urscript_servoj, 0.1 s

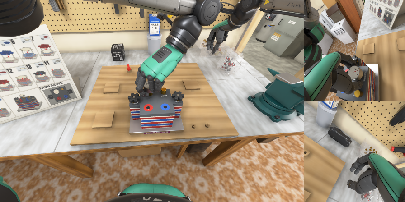R joints 116 37 -114 64 -82 53 -160, 684 -253 144, 0 0 -100, 99 11 0, 22, tips 15 28 125, 24 66 126, 6 66 125, -10 40 66, -21 39 60. L joints 123 4 -111 82 130 -115 -160, 388 22 145, 5 7 -100, 62 -78 -2, 32, tips 18 -24 125, 24 -72 126, 7 -69 126, -10 -43 56, -22 -42 51. Torso joints 291. Base. Head 3 44. Camera 116 4 394, 66 4 -75, 5 -100 0
servoj([2.0228, 0.6533, -1.9978, 1.1108, -1.4272, 0.9217, -2.7940]) # right
rq_move(195) # right
set_thumb([0.015, 0.028, 0.125]) # right
set_index([0.024, 0.066, 0.126]) # right
set_middle([0.006, 0.066, 0.125]) # right
set_ring([-0.010, 0.040, 0.066]) # right
set_little([-0.021, 0.039, 0.060]) # right
servoj([2.1480, 0.0677, -1.9369, 1.4379, 2.2680, -2.0069, -2.7853]) # left
rq_move(170) # left
set_thumb([0.018, -0.024, 0.125]) # left
set_index([0.024, -0.072, 0.126]) # left
set_middle([0.007, -0.069, 0.126]) # left
set_ring([-0.010, -0.043, 0.056]) # left
set_little([-0.022, -0.042, 0.051]) # left
set_torso([0.291])
set_base([0.000, 0.000, 0.0000])
set_head([0.0540, 0.7662])

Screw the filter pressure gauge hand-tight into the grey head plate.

servoj([2.0225, 0.6525, -1.9974, 1.1093, -1.4269, 0.9215, -2.7946]) # right
set_middle([0.006, 0.065, 0.125]) # right
set_little([-0.022, 0.039, 0.060]) # right
servoj([2.1634, 0.0597, -1.9374, 1.4578, 2.2334, -2.0115, -2.8255]) # left
rq_move(168) # left
set_thumb([0.017, -0.023, 0.124]) # left
set_index([0.024, -0.072, 0.125]) # left
set_middle([0.007, -0.071, 0.125]) # left
set_little([-0.021, -0.041, 0.051]) # left
set_head([0.0535, 0.7638])
